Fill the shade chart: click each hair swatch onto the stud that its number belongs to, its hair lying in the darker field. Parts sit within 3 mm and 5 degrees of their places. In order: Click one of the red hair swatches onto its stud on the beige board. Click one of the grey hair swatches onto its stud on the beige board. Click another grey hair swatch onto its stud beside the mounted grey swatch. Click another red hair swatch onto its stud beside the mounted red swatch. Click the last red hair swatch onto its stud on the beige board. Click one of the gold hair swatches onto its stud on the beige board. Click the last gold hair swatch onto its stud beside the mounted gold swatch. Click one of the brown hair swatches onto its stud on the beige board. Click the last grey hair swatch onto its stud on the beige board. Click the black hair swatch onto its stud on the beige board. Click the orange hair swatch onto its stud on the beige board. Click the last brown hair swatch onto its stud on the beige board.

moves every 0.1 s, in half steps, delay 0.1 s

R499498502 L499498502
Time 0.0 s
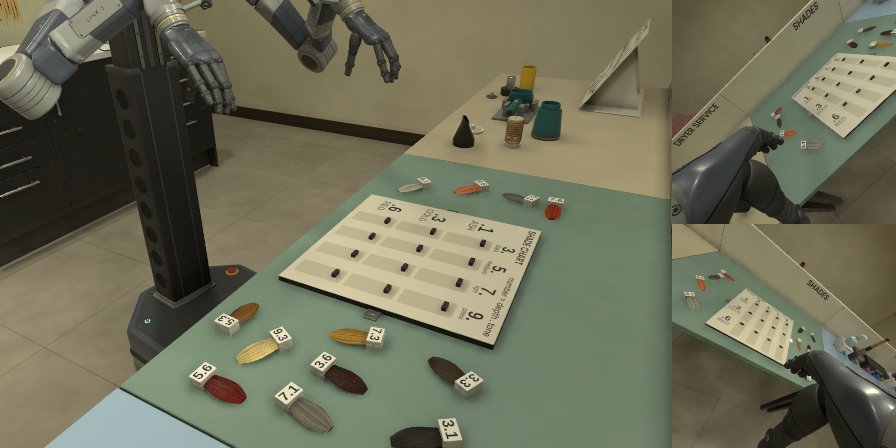C529 R437567496500600500578500437096t515488623i521606624m504606625r487607622l472604602e353557490 L517570561500600500422500563096t515512623i521394624m504394625r487393622l472396602e485569635

hold
Ri501500500r500489501l500498501
Ri502500500m501500500r500458494l502476507
Ri502500500m502500500r502437467l506446496
Rm502500500r503450448l507439468
Rr502477457l505462455
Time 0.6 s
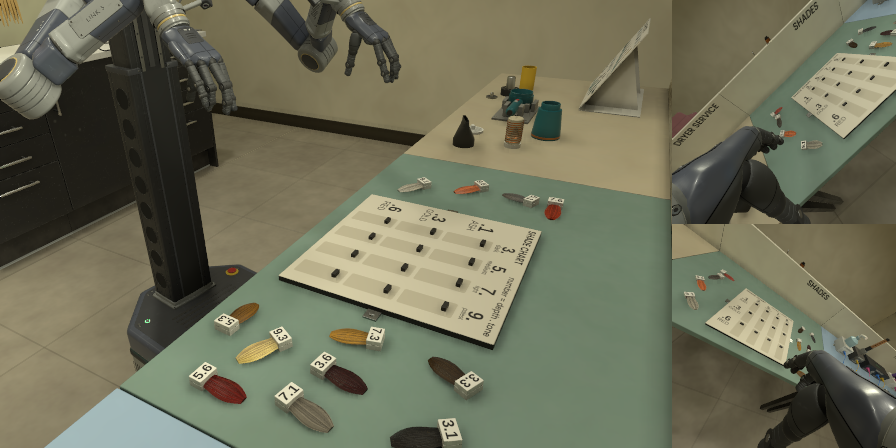C529 R437567496500600500578500437096t515488623i523605624m505606625r488550602l476562605e354557490 L517570561500600500422500563096t515512623i521394624m504394625r487393622l472396602e485569635

Rl501489465
Rl500500486
Rr500500498l500501494
Rr500500498
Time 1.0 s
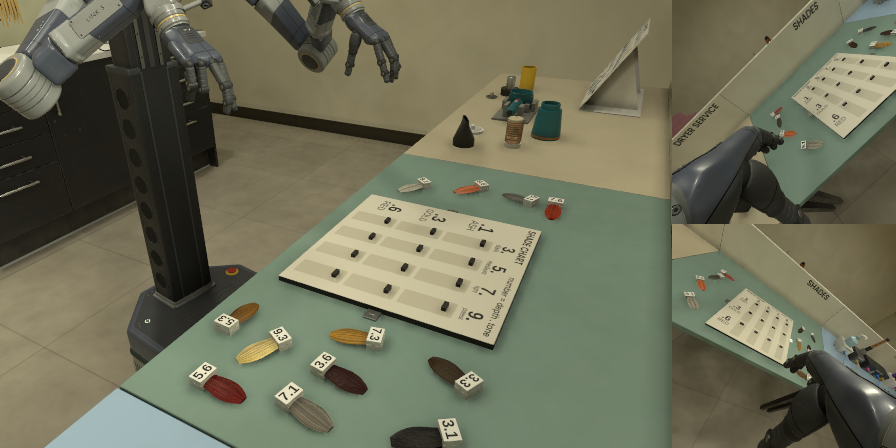C529 R437567496500600500578500437096t515488623i523606624m506606625r490539571l478538563e354557490 L517570561500600500422500563096t515512623i521394624m504394625r487393622l472396602e485569635

Rr500500498 Li501500500r500511501l500502501
Rr500500498 Li502500500m501500500r500542494l502524507
Li502500500m502500500r502563467l506554496
Rr500500498 Lr503551448l507561468
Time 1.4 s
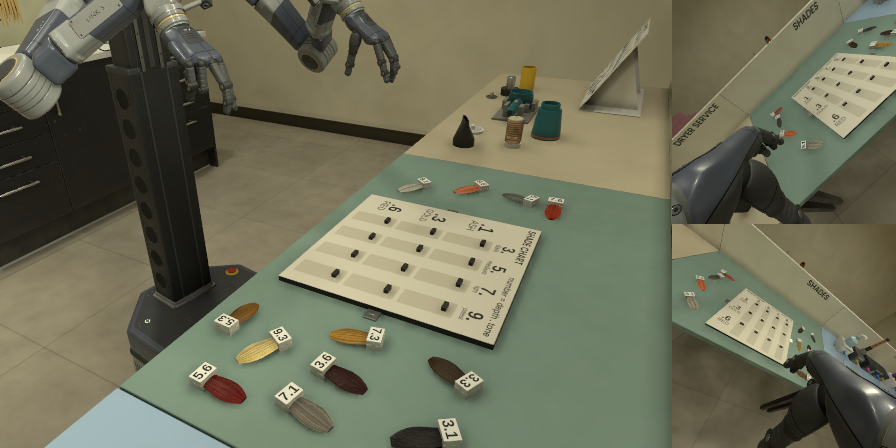C529 R437567496500600500578500437096t515488623i523606624m506606625r490539568l478539560e354557490 L517570561500600500422500563096t515512623i522395624m505394625r487423620l473411608e485569635

Rr500501499 Lr502523457l505538455
Rr500501499 Ll501510466
Ll500499484
Lr500500498
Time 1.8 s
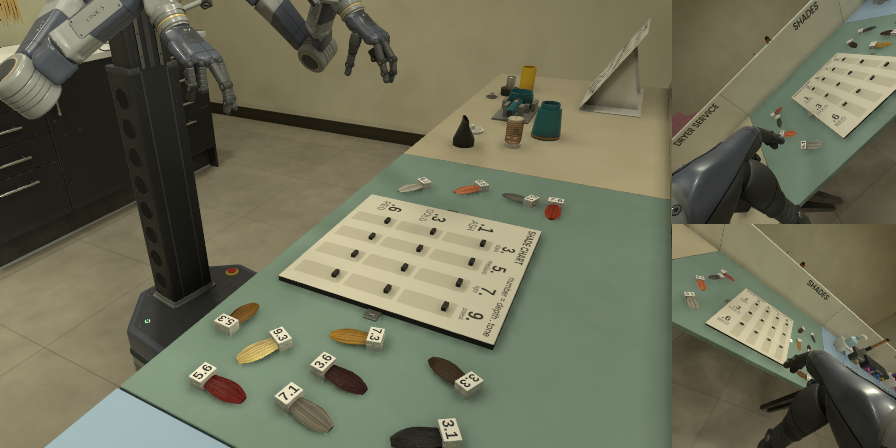C529 R437567496500600500578500437096t515488623i523606624m506606625r490540567l478539560e354557490 L517570561500600500422500563096t515512623i523394624m506394625r490461571l479462566e485569635

R499504502 L499504502r500499496l501500496
R499516502e500516500 L499516502r500500498e500516500
R499532502e501532498 L497532503r500500498e501532498
R499544502e500544500 L499544502r500500498e500544500
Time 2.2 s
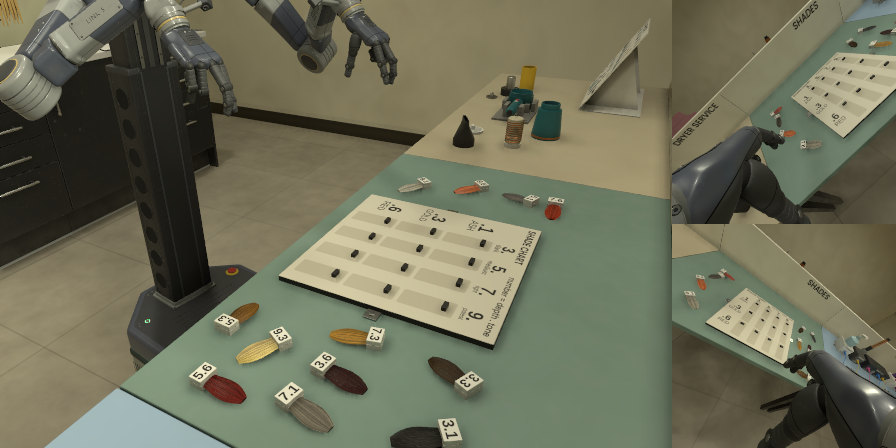C529 R437570496500600500578500437096t515488623i523606624m506606625r490540566l478539560e353561490 L517573561500600500422500563096t515512623i523394624m506394625r490460568l479461560e485573635

R499552502e498550506 L499552502e494548501
R499546502e499546504 L499546502e497546500
R497540503e500542500 L499540502e500542500
R497540503e500540500 L499538502e501540498
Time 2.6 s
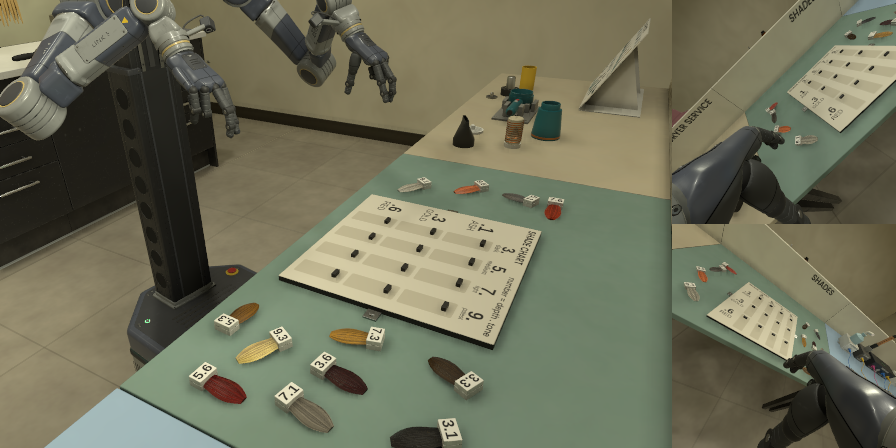C529 R437580496500600500578500437096t515488623i523606624m506606625r490540566l478539560e353571491 L517583561500600500422500563096t515512623i523394624m506394625r490460566l479461559e484583636

R499540502e500540500 L499540502e500540500
R499538502e503540500 L499538502e501538498
R499536502e504538498 L499536502e501538498
R499528502e505532494 L499528502e507534498
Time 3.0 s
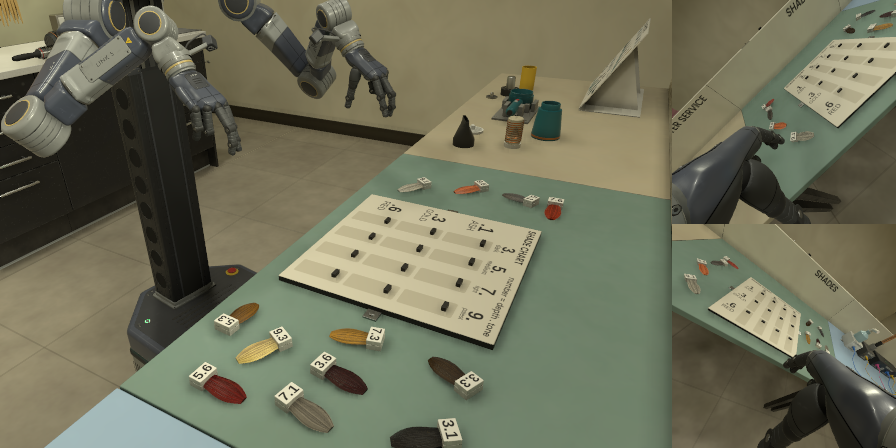C529 R437589496500600500578500437096t515488623i523606624m506606625r490540566l478539560e353580491 L517592561500600500422500563096t515512623i523394624m506394625r490460566l479461559e484592636

R499514502e506520492 L499514502e508520496
Le505508497
hold
hold
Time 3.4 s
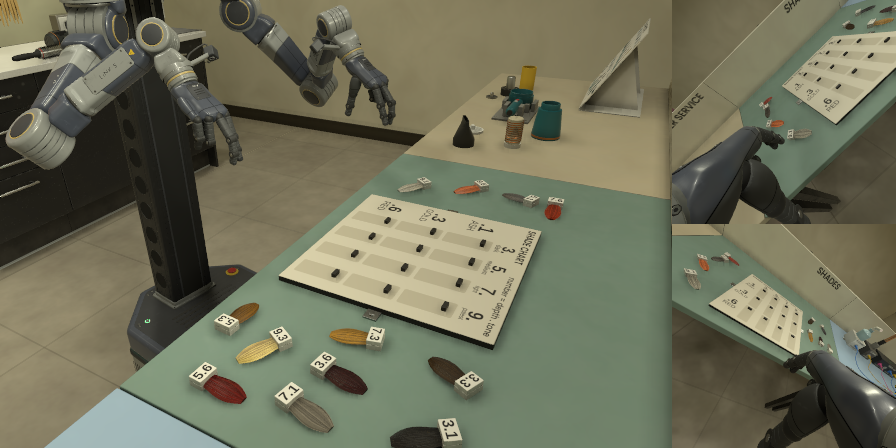C529 R437592496500600500578500437096t515488623i523606624m506606625r490540566l478539560e354583490 L517595561500600500422500563096t515512623i523394624m506394625r490460566l479461559e485594635

hold
hold
B503500500
B509500501
B517501501
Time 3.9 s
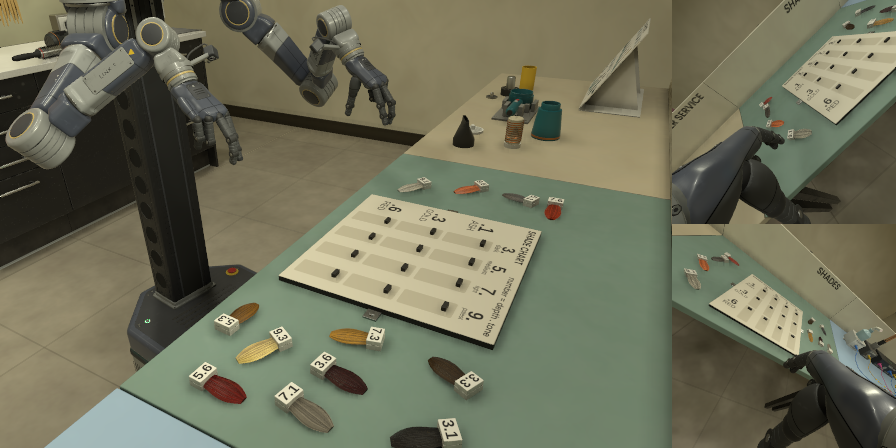C529 R437592496500600500578500437096t515488623i523606624m506606625r490540566l478539560e355583489 L518595560500600500422500563096t515512623i523394624m506394625r490460566l479461559e486594634

B526502502
B534502503
B541502503
B546502503
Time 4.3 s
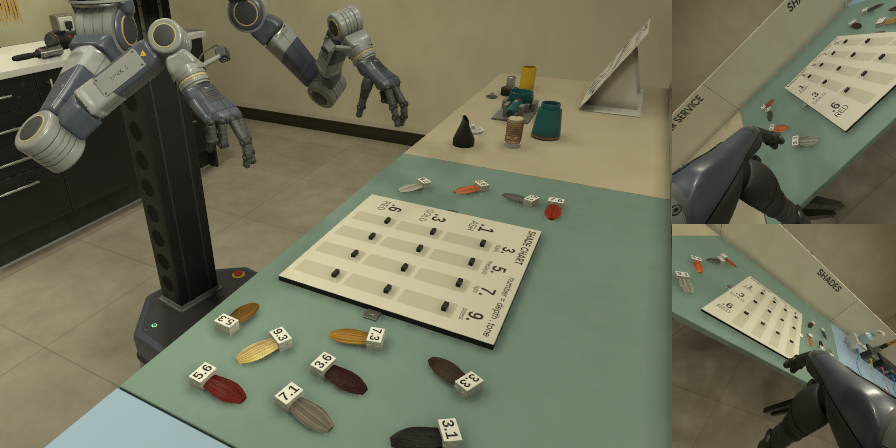C529 R446592490500600500578500438096t515488623i523606624m506606625r490540566l478539560e363583483 L526595555500600500422500562096t515512623i523394624m506394625r490460566l479461559e494594629

B550503504
B554503504
B557503504
L499500502 B558503505
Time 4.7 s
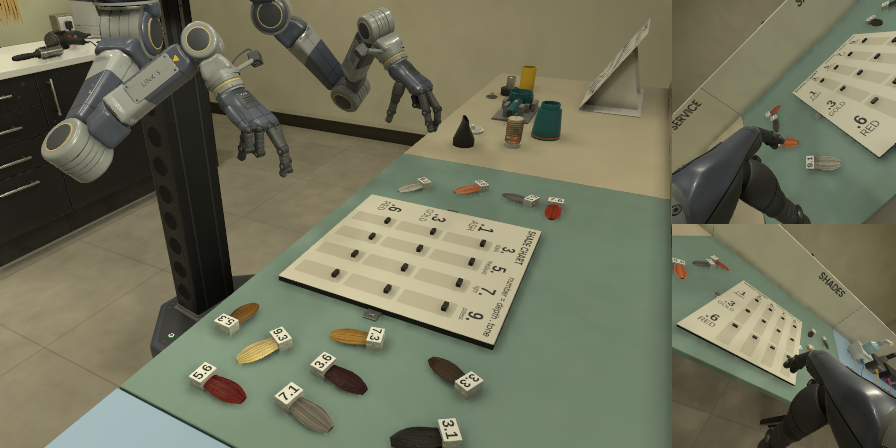C529 R465592478500600500579500439096t515488623i523606624m506606625r490540566l478539560e382583470 L545595544500600500421500561096t515512623i523394624m506394625r490460566l479461559e511594618

B558503505
B557503504
B555503504
B551503504
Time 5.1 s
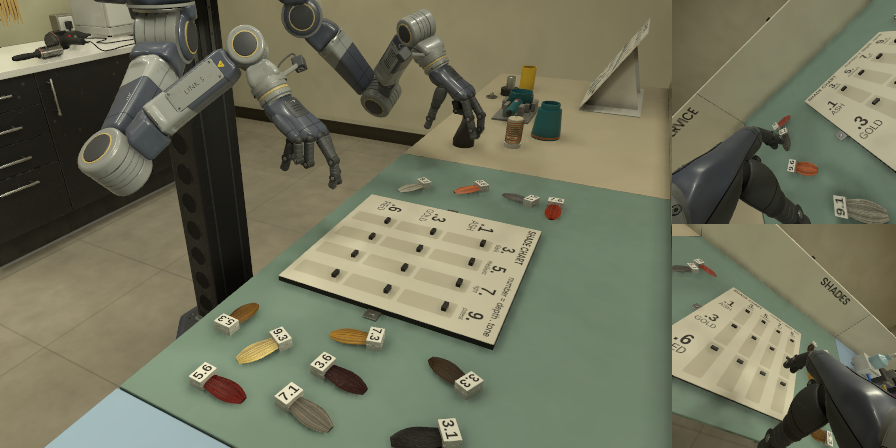C529 R488592464500600500580500440096t515488623i523606624m506606625r490540566l478539560e405583455 L566595531500600500420500560096t515512623i523394624m506394625r490460566l479461559e532594605

B546502504
B540502503
B534502503
B527501502
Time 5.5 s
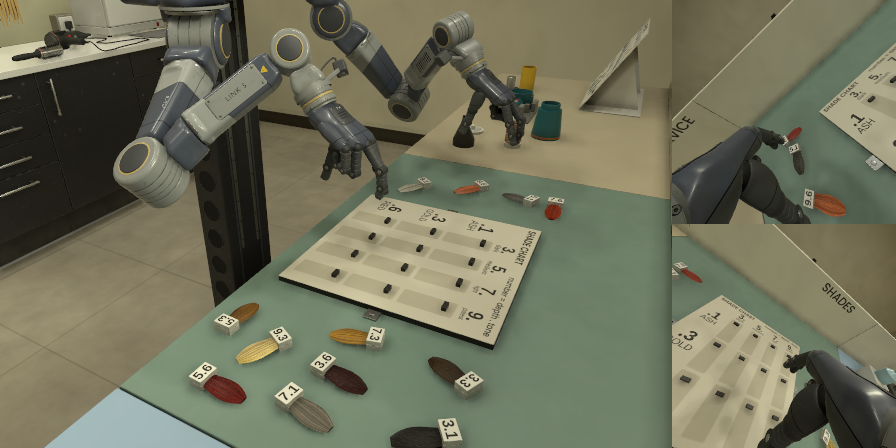C529 R507592453500600500581500441096t515488623i523606624m506606625r490540566l478539560e423583444 L584595521500600500419500559096t515512623i523394624m506394625r490460566l479461559e548595594

B519501501
B511501501
hold
hold
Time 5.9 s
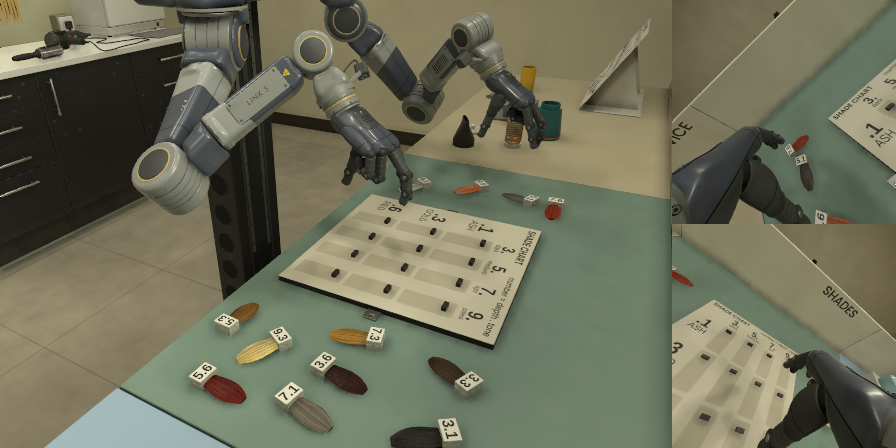C529 R515592448500600500581500441096t515488623i523606624m506606625r490540566l478539560e431583438 L592595517500600500419500559096t515512623i523394624m506394625r490460566l479461559e556595590

hold
hold
hold
hold
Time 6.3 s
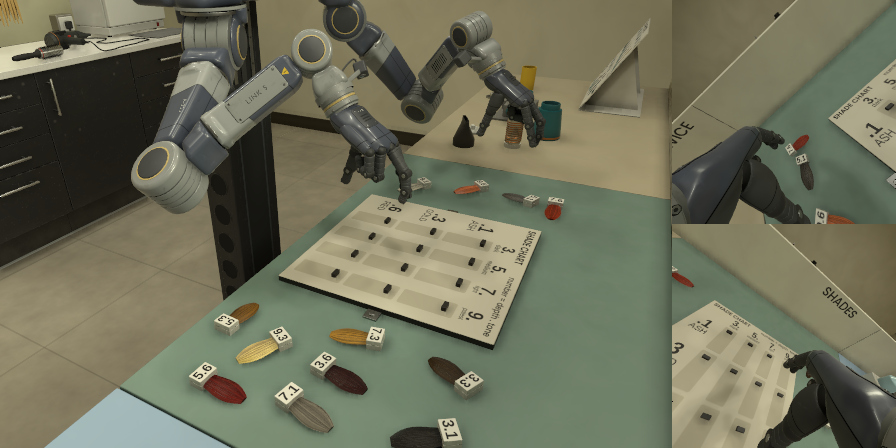C529 R514592449500600500581500441096t515488623i523606624m506606625r490540566l478539560e431583439 L591595517500600500419500559096t515512623i523394624m506394625r490460566l479461559e556595590

hold
hold
hold
hold
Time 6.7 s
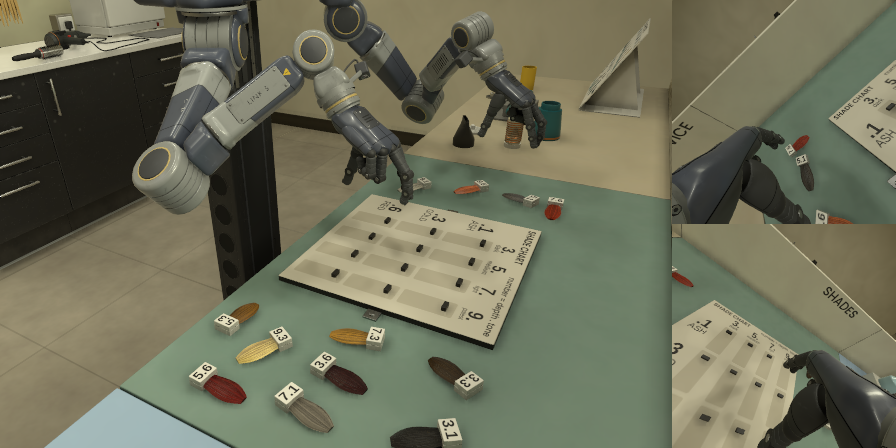C529 R515592449500600500581500441096t515488623i523606624m506606625r490540566l478539560e431583439 L592595517500600500419500559096t515512623i523394624m506394625r490460566l479461559e556594590

hold
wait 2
R490504484500508500500t500502501i500497501m500498500 L504504493500510500500t500498501i501503501m500502500
R478512464500518500500t500510501i500487501m500490500 L507510482500520500500t500490501i500513501m500510500
R465520439500528500500t500511501i500486501m500488500 L513518472498534499500t500489501i500515501m500512500
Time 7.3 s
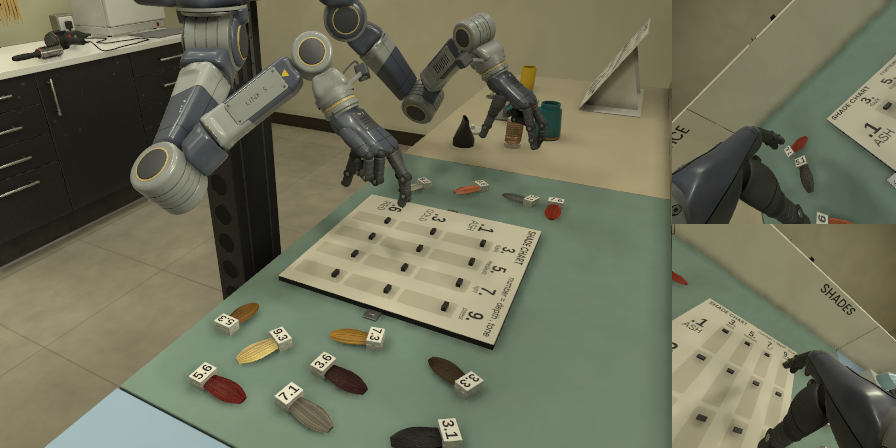C529 R513593446500600500578500438096t515489623i523604625m506605625r490540566l478539560e431583439 L592596516500600500422500563096t515511623i524396625m506395625r490460566l479461559e556594590

R452526421500538500500t500514501i501489500m500488500e450516526 L515524463498546499500t500486501i500511500m500512500
R440532406500546500500t500512500i501490500m500488500e446516530 L516528462500556500500t500488500i500510500m500512500
R431536398500550500500t500512500i500489500m500488500e449520536 L515532463500562500500t500488500i500511500m500512500
R424536400497552500500t500512500i500489500m500488500e456520537 L513534469498562499500t500488500i500511500m500512500
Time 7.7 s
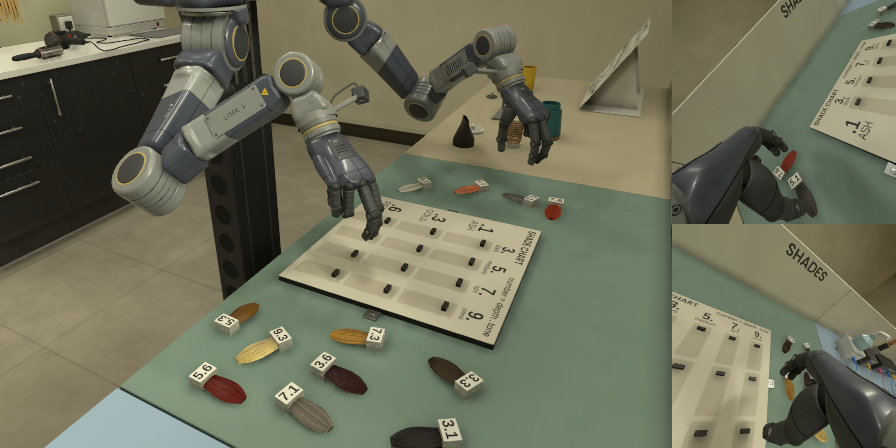C529 R502600428500600501556501417067t515506625i524586626m506589625r490540566l478539560e420587445 L596602508500600501450499587066t515494625i523414626m506412625r490460566l479461559e557593590

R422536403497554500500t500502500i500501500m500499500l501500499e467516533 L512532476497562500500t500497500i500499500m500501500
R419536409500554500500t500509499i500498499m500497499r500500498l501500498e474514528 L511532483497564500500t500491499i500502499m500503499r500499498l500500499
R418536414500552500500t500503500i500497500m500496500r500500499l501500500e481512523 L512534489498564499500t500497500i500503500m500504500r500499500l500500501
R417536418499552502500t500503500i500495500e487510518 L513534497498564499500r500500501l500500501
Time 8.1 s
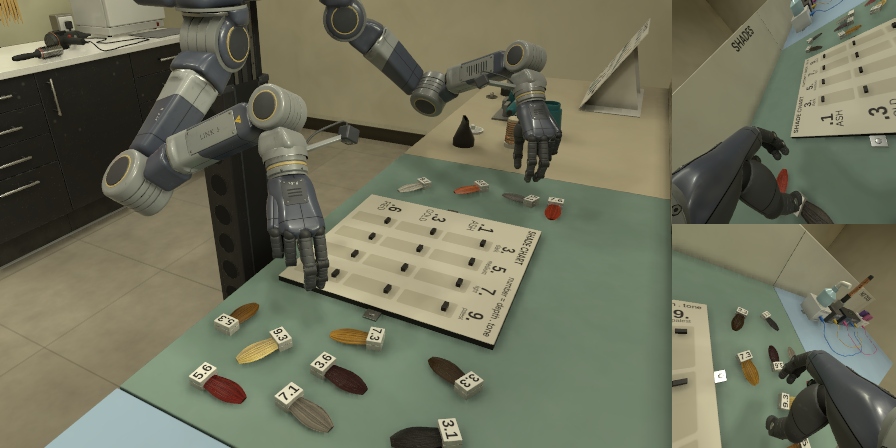C529 R485608406500600501519501402051t515515624i524581625m506582625r490540565l479539559e412591452 L599609503500600500496500600050t515484624i523420625m506418625r490460565l479461559e561589588

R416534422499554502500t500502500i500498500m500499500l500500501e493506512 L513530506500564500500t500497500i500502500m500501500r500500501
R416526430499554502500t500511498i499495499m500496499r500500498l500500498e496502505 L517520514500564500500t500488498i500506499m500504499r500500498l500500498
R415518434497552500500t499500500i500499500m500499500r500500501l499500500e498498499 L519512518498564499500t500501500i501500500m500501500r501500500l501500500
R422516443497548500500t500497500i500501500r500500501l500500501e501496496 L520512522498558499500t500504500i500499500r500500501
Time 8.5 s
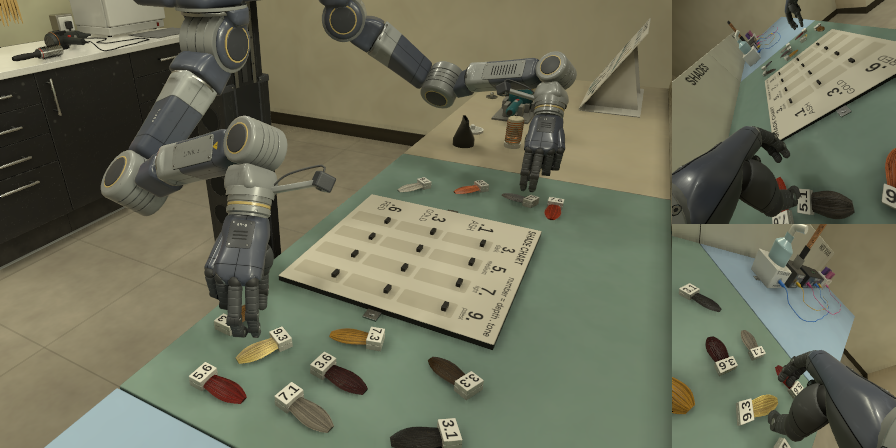C529 R467615390500600501479501402039t515522624i523575625m506577625r490540565l479539559e410592455 L602615504499600500543500590037t515477624i523425625m506423625r490460565l479461559e566582582

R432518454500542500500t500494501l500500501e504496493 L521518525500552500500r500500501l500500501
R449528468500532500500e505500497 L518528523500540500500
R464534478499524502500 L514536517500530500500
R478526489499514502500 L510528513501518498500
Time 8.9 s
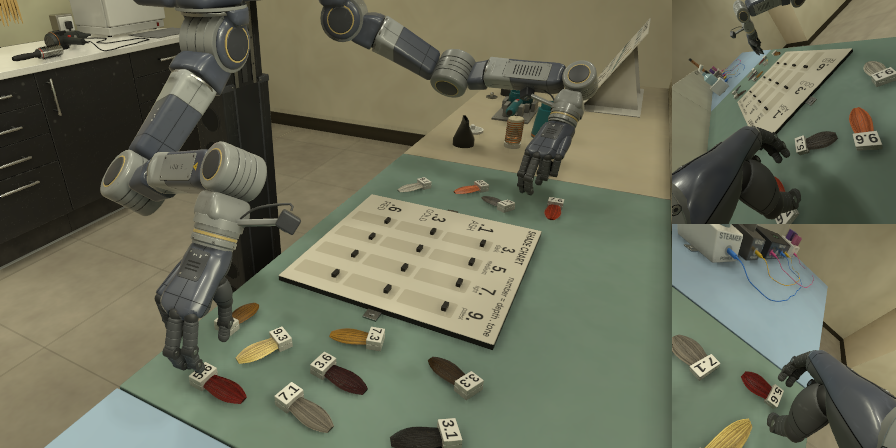C529 R453621380500600500452501412046t515516624i524577625m506577625r490540566l478539560e410592455 L606620508499600500571501570045t515484624i523423625m506423625r490460566l479461560e571573574

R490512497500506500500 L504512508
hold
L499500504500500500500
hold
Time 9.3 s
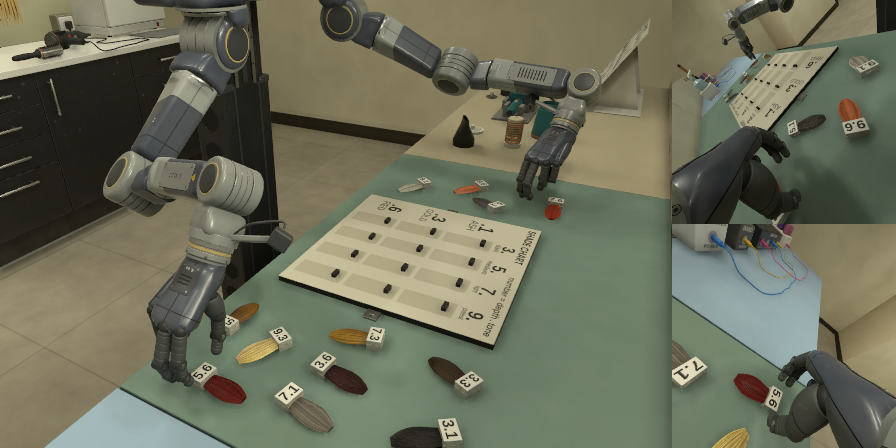C529 R451623379500600501448501415046t515516624i524577625m506577625r490540566l478539560e411592456 L607623509500600500575500566045t515484624i523423625m506423625r490460566l478461560e571571571

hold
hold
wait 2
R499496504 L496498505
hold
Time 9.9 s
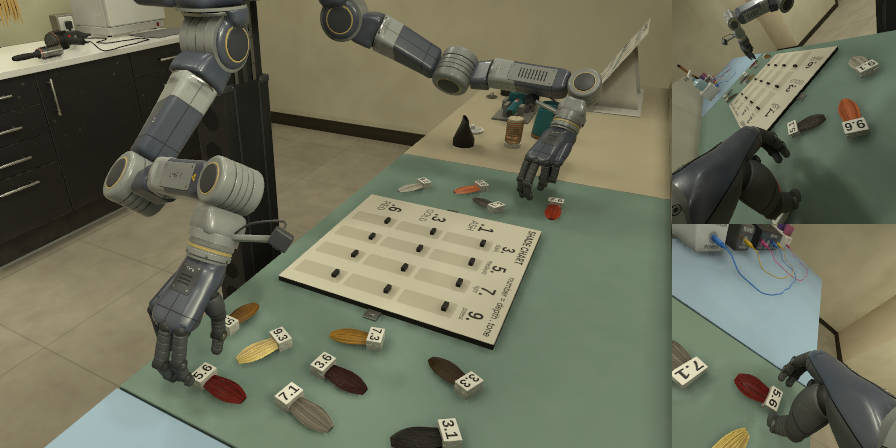C529 R451623379500600500448500415046t515516624i524577625m506577625r490540566l478539560e411592456 L607623509500600500575500566045t515484624i523423625m506423625r490460566l478461560e571571571

hold
hold
L492484501498502499500
L481468497498506499500
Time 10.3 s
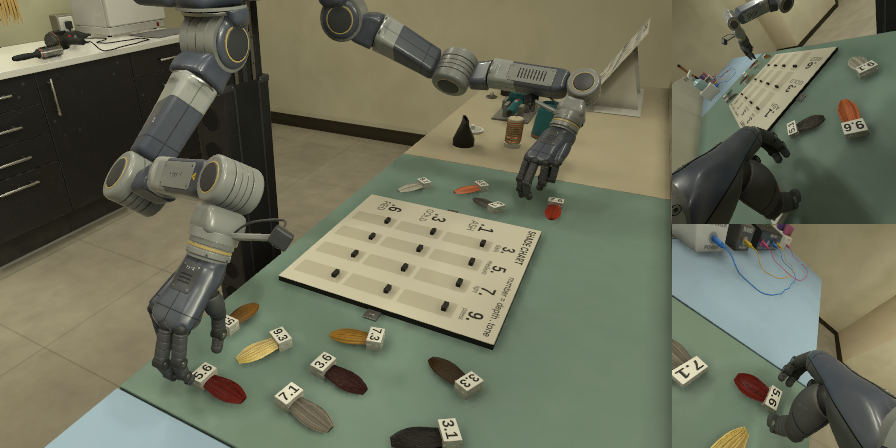C529 R451623379500600500448500415046t515516624i524577625m506577625r490540566l478539560e411592456 L607623509500600500575500566045t515484624i523423625m506423625r490460566l478461560e571571571

L464466491498512499500
L443472484500518500500
L429490479500522500500
L425508477500524500500
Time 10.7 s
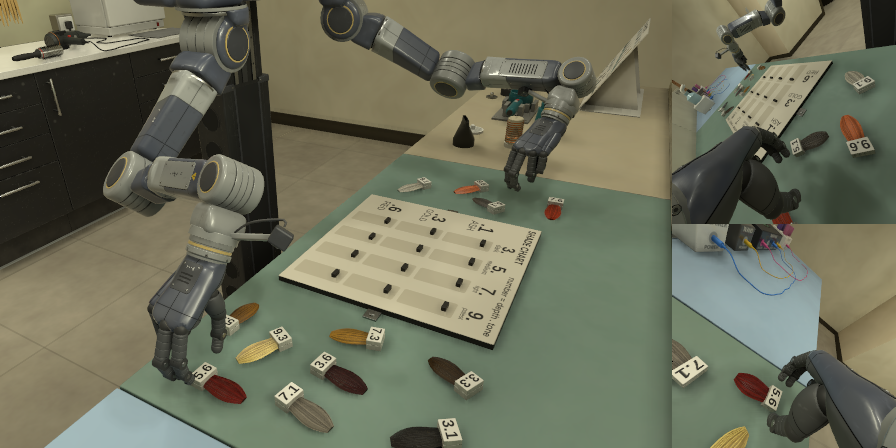C529 R451623379500600500448500415046t515516624i524577625m506577625r490540566l478539560e411593456 L598616506501600500582500558045t515484624i523423625m506423625r490460566l478461560e570573573

L439526480500520500500
L456534487499514502500
L475526495499508502500
L487512500
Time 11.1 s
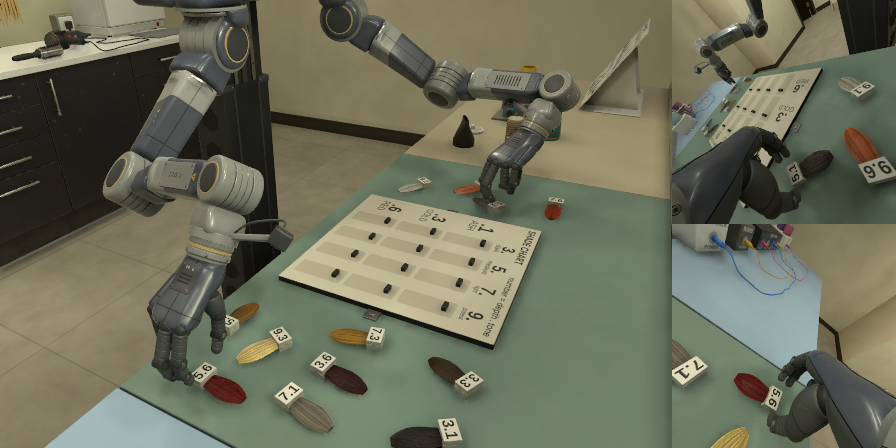C529 R451623379500600500448500415046t515516624i524577625m506577625r490540566l478539560e411592456 L586622502500600499589500546045t515484624i523423625m506423625r490460566l478461560e567579572

hold
L499500502500500500500
hold
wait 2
R499512502 L502514501
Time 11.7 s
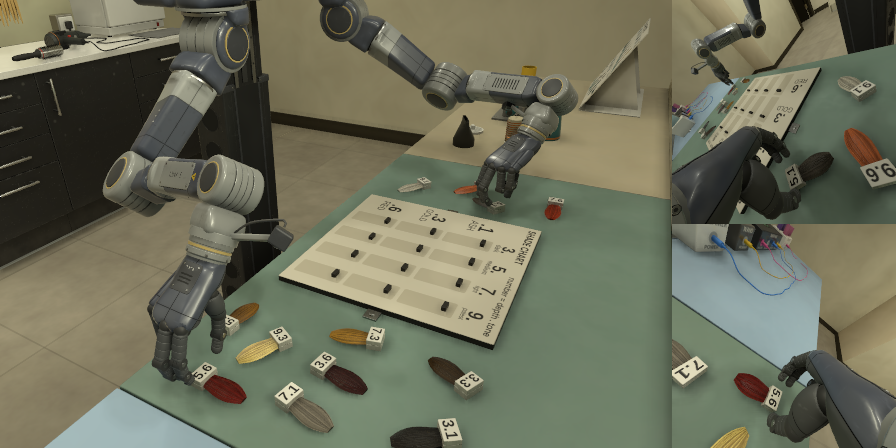C529 R451623379500600500448500415046t515516624i524577625m506577625r490540566l478539560e411592456 L585623502500600500589500546045t515484624i523423625m506423625r490460566l478461560e566580571

R498526499497502500500t500505500i500496500m500496500 L503526500t500495500i500504500m500504500
R498524499t500506500m500495500 L501524498m500505500
R500514500t500506500i500496500m500495500 L500514500t500495500i500504500
Rt500505500i500496500m500495500 L497506503500500500500t500496500i500504500m501505500
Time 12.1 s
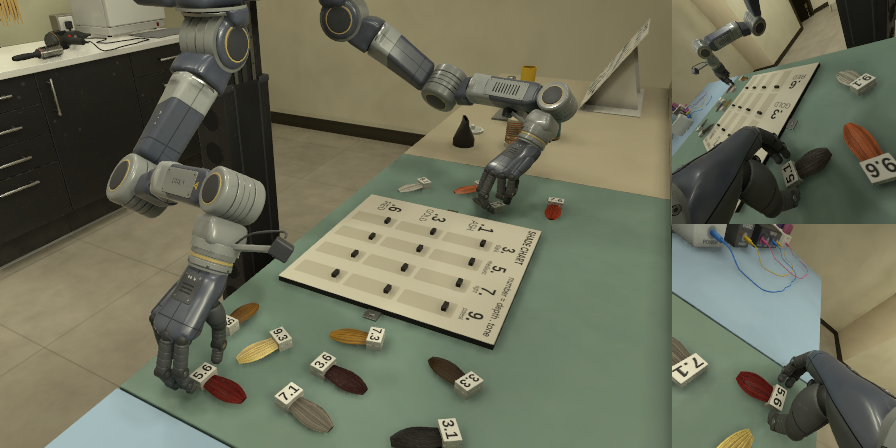C529 R451627378500600499447499415039t515520624i524574625m506574625r490540566l478539560e411594457 L586627501500600500589500546039t515480624i523426625m506426625r490460566l478461560e565581570

Rt500504500i500496500m500495500 L497502503t500497500i500504500m501505500
Rt500504500i500496500m500495500 Lt500497500i500504500m500505500
Rt500499500i500496500m501500500 Lt500497500i500504500m500505500
Rt500499500i500496500 L500498503t500501500i500504500m499500500
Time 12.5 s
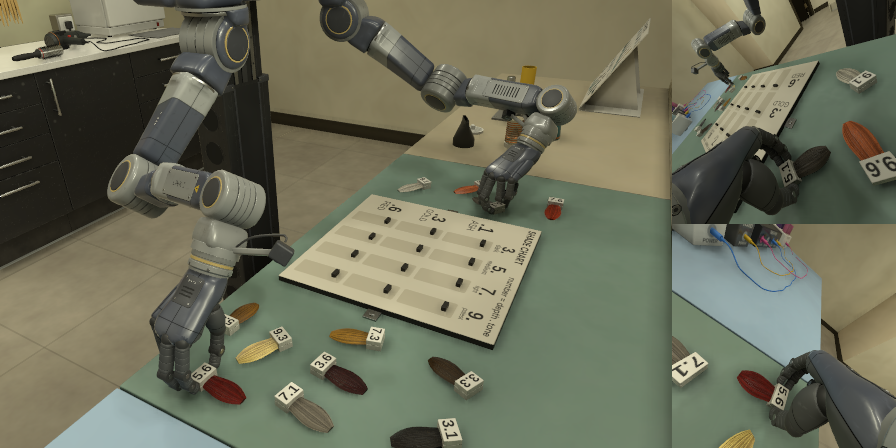C529 R451628378500600499447499415030t515524625i524569625m506569626r490540566l478539560e411594457 L585628501500600500589500546030t515477624i523431625m506432625r490460566l478461560e565581570

Ri500498500 Li500504500m500499500
Rt501510498m499495499r500500499l501500499 Lt500493499i500502500m500504499r500500499l500500499
Rt501518496i499496499m499492498r500500497l501500497 Lt501483497i499504499m500508498r500500497l501500497
Rt502523494i499492498m499490497 Lt502478494i499507497m500510496
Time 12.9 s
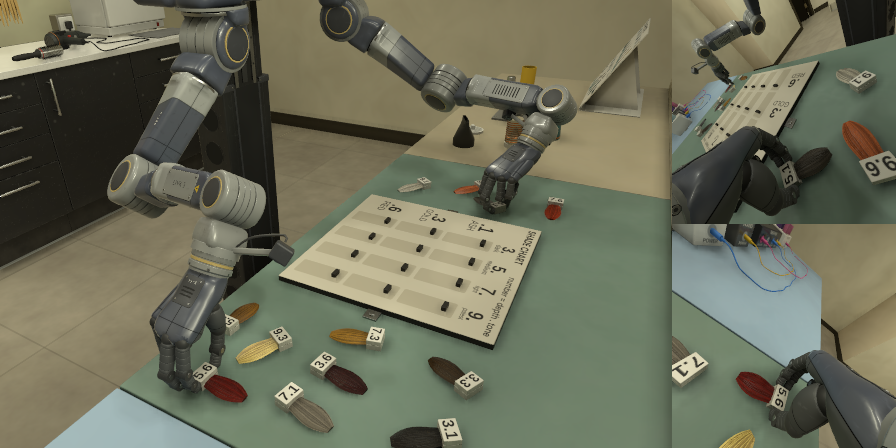C529 R451628378500600499447499415030t515524625i524568625m507569625r490540566l478539559e411594457 L586628501500600500589500546030t515478624i524433626m506433625r490460566l478461560e565581570

Rt501520494i499491497m500490496r500500497l501500497 Li499508497r500500497l501499497
R500494503i499490497m500489496r500500497l501501497 L499494502t501480494i499510497m499512496r500500497l501500497
R502474504500498500500 L497474500r500500497l500500498
R507450504500494500500r500500497l500500498 L495450496500498500500r500500497l500500498e513480500
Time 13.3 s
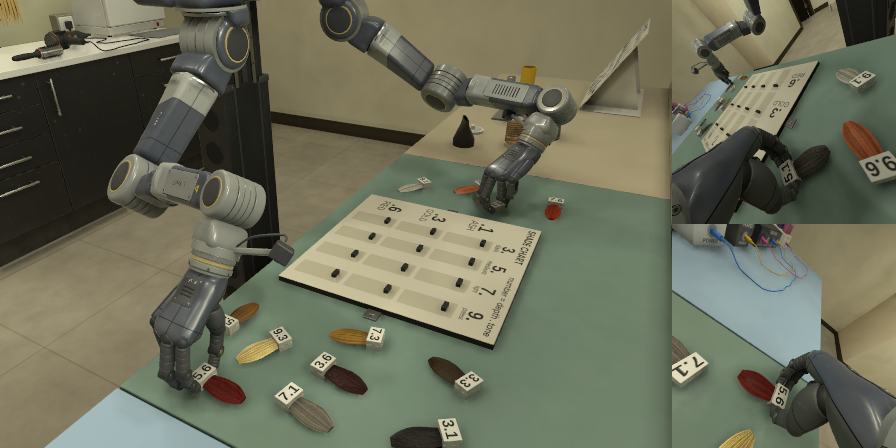C529 R451628378500600499447499415027t515526624i524568625m506568625r490540562l479539556e411594457 L586628501500600500589500546026t516475624i523433625m507433625r490460562l479460556e565581570

R526444503500480500500r500501497l500500498 L490444484500494500500
R552452507500462500500e496478476 L482452469500490500500r500499497l500499498
R585468516500440500500e497482482 L470468446500484500500
R609482528500422500500r500501498l500501498e502488486 L464482431500480500500
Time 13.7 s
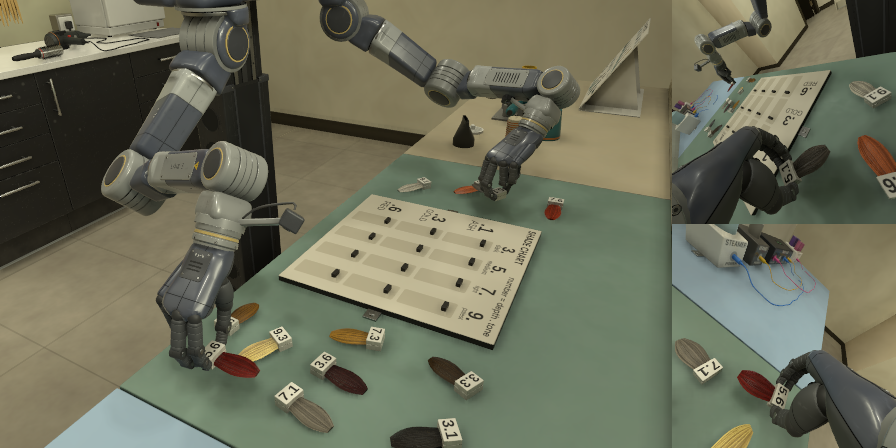C529 R457618379500600499461499408027t515526624i524568625m507568625r490540559l479540553e411591453 L583617497500600500587500549026t516475624i523433625m506434626r490460559l479460553e567578569

R620492543500416500500e506494490 L462492424500478500500r499499498l500499498
R620496556501414498500e508494491 L462498424500478500500
R616498570500414497500r499501499l500501499e508494491 L461500425497478500500
R610498581500414497500e507494488 L462500427497478500500r500498499
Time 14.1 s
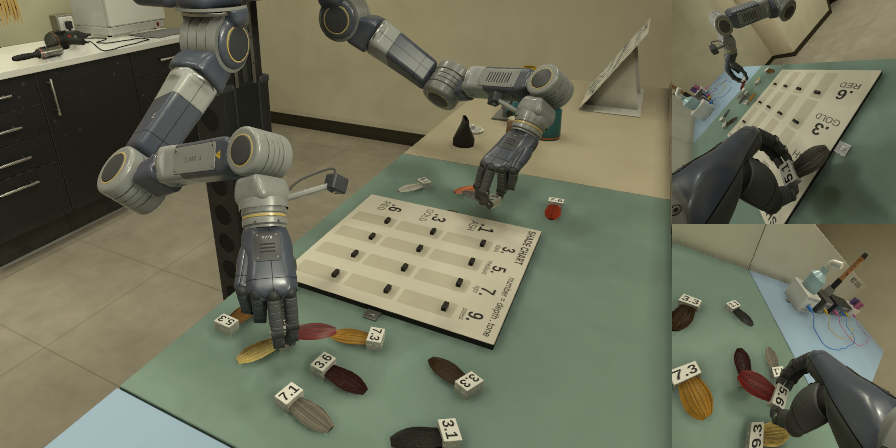C529 R482615387500600500521500402027t515526624i524568625m507568625r490541557l478541551e411588451 L576615481500600501578499563026t516475624i523433625m506434626r490458556l478459551e565577561

R601498592498414499500e512492486 L464498428500478500500
R593498601500414500500e514490483 L465498429500478500500
R582500610501414498500e515490482 L465498429498478499500
R570498616501414498500e518490481 L467498431498478499500
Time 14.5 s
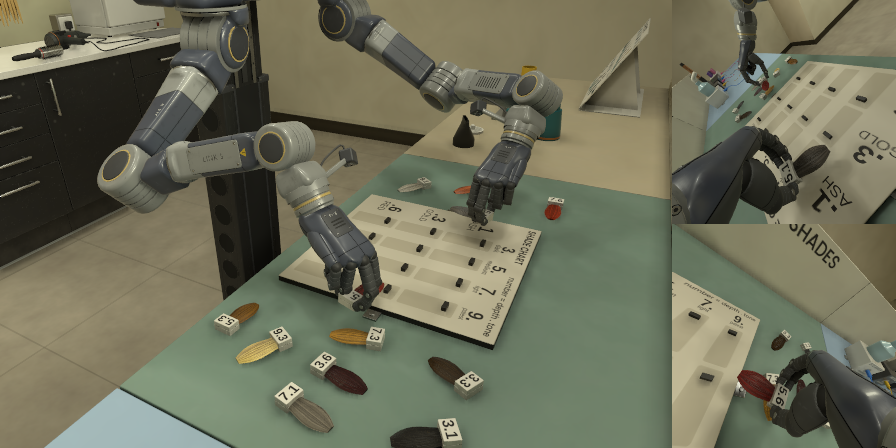C529 R507615409500600500581500441027t515526624i524568625m507568625r490542556l478542551e414586447 L567615462500600501565500576026t516475624i523433625m506434626r490457556l478459551e560575550

R556498620501416498500e520488483 L470502436498478499500
R544498622501414498500e524488481 L474506444498482499500
R530500624501414498500e527490481 L479510459498486499500
R517500621501414498500 L485514472497490500500
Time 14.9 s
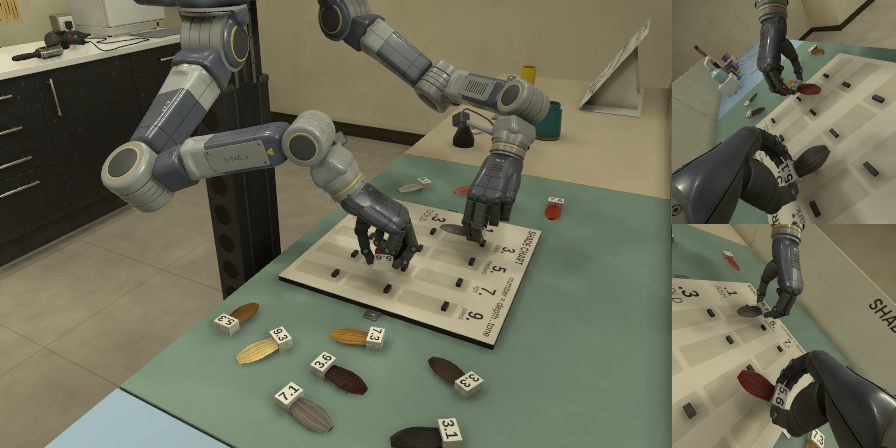C529 R518615431500600500600500494027t515526624i524568625m507568625r490542556l478542551e418584444 L561616449500600501554499584026t516475624i523433625m506434626r490457556l478459551e557573543

R503500615502414501500 L492510485497494500500
R493500609502416501500 L497504495
R484502594501422498500
R480506577501430498500e532492487
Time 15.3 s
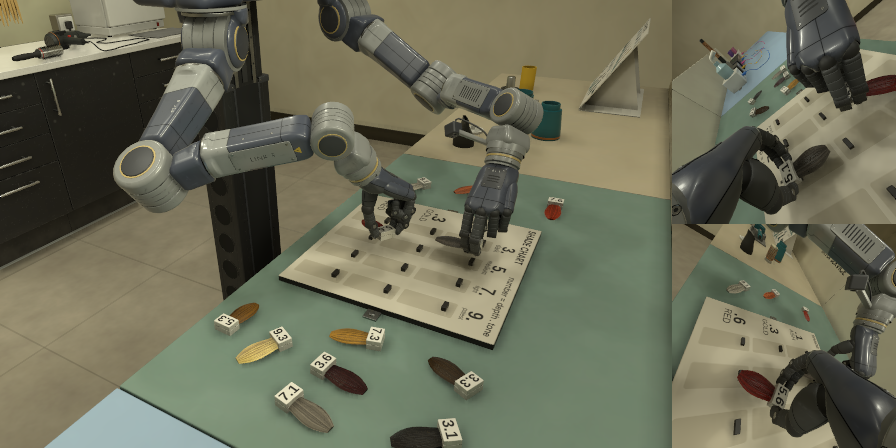C529 R519615456500600500584500555027t515526624i524568625m507568625r490542556l478542551e425582440 L559618445500600500549500587026t516475624i523433625m506434626r490457556l478459551e555573540

R479512556502444501500
R482514537502460501500
R489510522502478501500
R495506512500490500500
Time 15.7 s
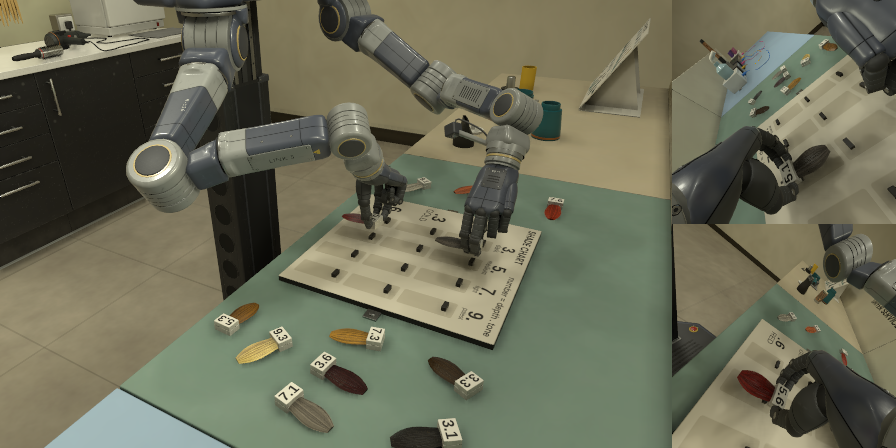C529 R515618469500600501551499586027t515526624i524568625m507568625r490542556l478542551e430582438 L559618445500600500550500587026t516475624i523433625m506434626r490457556l478459551e555573540

hold
hold
hold
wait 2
R500512500503502500500 L496512502500502497500
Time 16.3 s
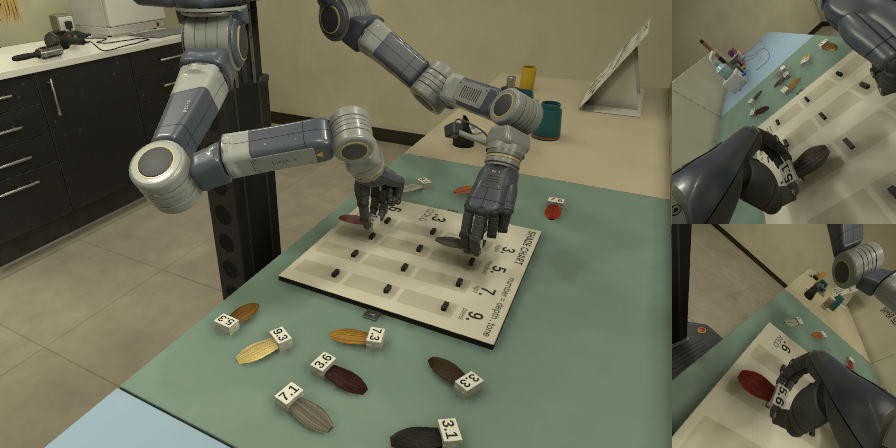C529 R515619470500600501549499587027t515526624i524568625m507568625r490542556l478542551e430582438 L559618445500600500550500587026t516475624i523433625m506434626r490457556l478459551e555573540

R501526498506502499500t501514496i499492498m499491497r500501500 L493526502498504493500t500485497i499507499m500509497
R501528498t500505499i500497499m500497499 L495528503t500495499i500502500m500503499
R502522501t500499500i500501500m500501500r500499500 L500520503t500501500i500499500m500499500
R500514503t500498500i500503500m500503500r500499500 L500514503t500502500i500498500m500498500
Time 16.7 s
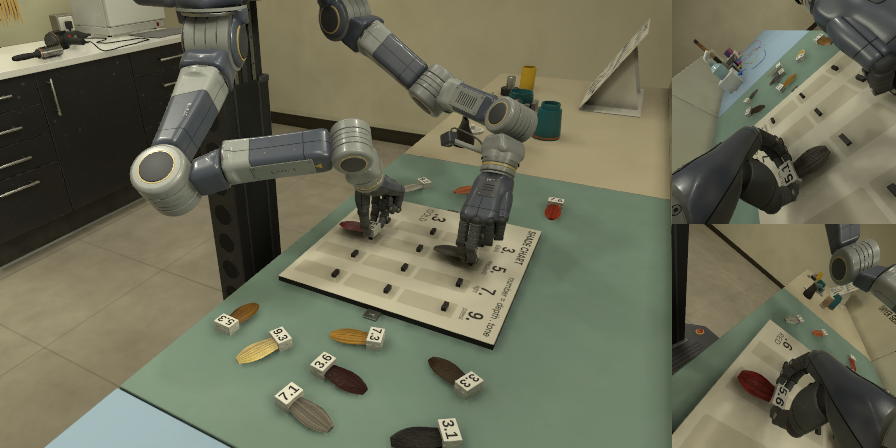C529 R515623469500600504550497587027t515525624i524568625m506568625r490543556l478542551e429584440 L558623445503600499551499586027t515476624i523433625m506433626r490457556l478459551e554575540

R500506503t500497500i500504500m500503500 Lt500503500i500497500m500497500
Rt500497500i500504500m500504500 Lt500504500i500496500m500496500
R499492504t500497500i500502500r500500501l500499501 L500490503i500496500m500494500r500502504l500500503
R499474504497500500500i500501500r500498503l501497503 L500474503502500501500t500501500i500497500l500501503
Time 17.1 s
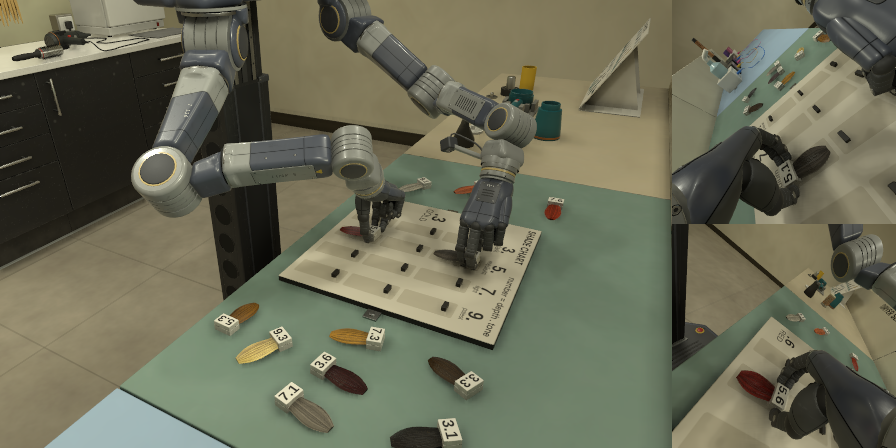C529 R515625469500600503550497587034t515522624i524572625m506572625r490542556l478542551e429585441 L558625444503600499551500586034t515479624i523429625m506430626r490457556l478459551e553576540

R497462500t500498500i500501500m500501500r500499506l500499504e507478482 L502462507500498503500r500502507l501502506
R487472484496500502500r500499504l500499503 L509472523502496504500r500500504l500501504
R479490469496500502500r500500503l501500505 L518490538m500500499r500500502l500500503
R484512476497500500500r500500502 L514514530500498503500r500500502l500500502
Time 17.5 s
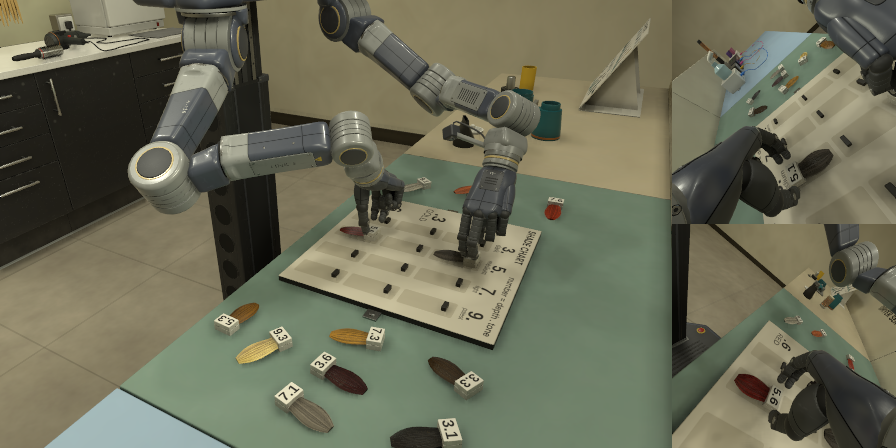C529 R513619467500600501550499587039t515520624i524574625m506574625r490540561l478540555e428581438 L560619447501600500550499587039t515480624i524427625m506425626r490459562l478460557e556576543

R494530492r500500502l501500504 L504530514
R499536502r500500502 L500534503r500500502
R497538500r500500502 L500540503r500500502l501500501
R497542497i500502501r500500502 L502542504i500498500m500500501
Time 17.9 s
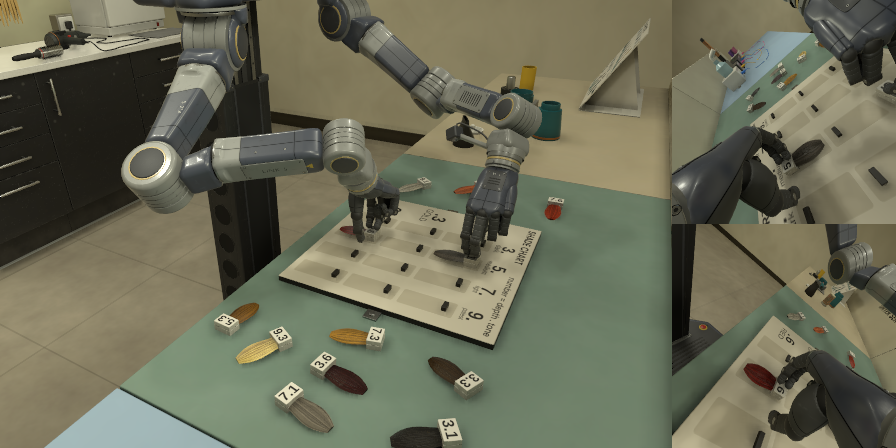C529 R512622465501600501550498587037t515520624i524572624m506572624r490540564l479539559e426583440 L561622450500600498549502587038t515480624i523428625m506426624r490459564l478460558e555577545

Ri500504502m500504502 Li501496501r500501501
R498522493i501506503m501506503 L503524505m501498502
R498504493i501507504m501507504 L503506505i501495502
R498502496i501507503m501507503e503486490 L502502504i501495502e506490499
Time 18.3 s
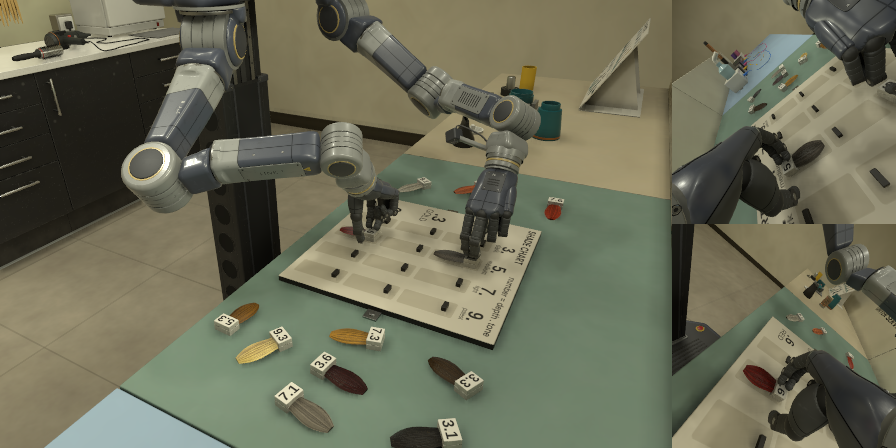C529 R512622465502600502550497587037t515520624i523572624m506572624r490540566l479539559e427584440 L561622449499600497549503587038t515480624i524428624m506426624r490460566l479460559e555578545

Rm500506502e502488494 L499504504i500495502m500499502
Rm500505502
R499506504
R500504503t500497500i500508500m500507501 L499504504t500503500i500493500m500496501
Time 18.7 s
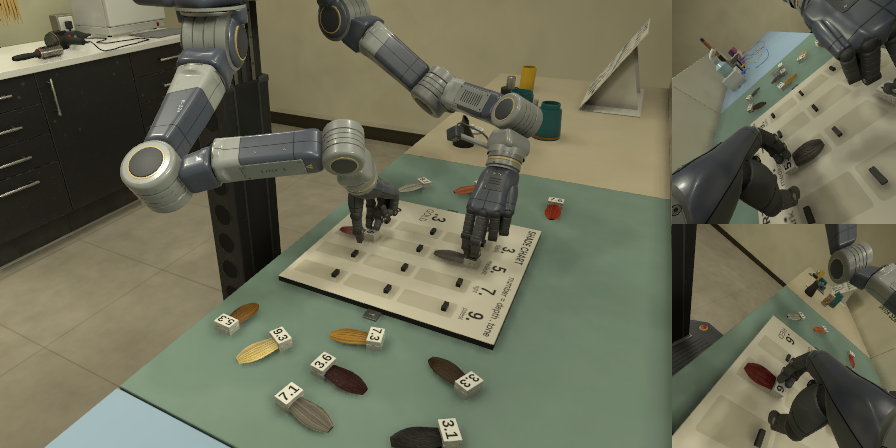C529 R512622464500600501550499587040t515520624i524574626m506575626r490540566l479539559e426582440 L561622450500600499549501587039t515480624i524426626m507425626r490460566l479460559e556577545

R504492498499504502500 L502492504503498500500m500496500
R512478492499514502500i500507500m500508501 L508478506501494498500t500503500i501494499m500496500
R527468473497532500500i500499499m500501499 L519468511500484500500i500501499
R538470454497550500500i500496499m500497499 L531470518500472500500i500503499m500501499
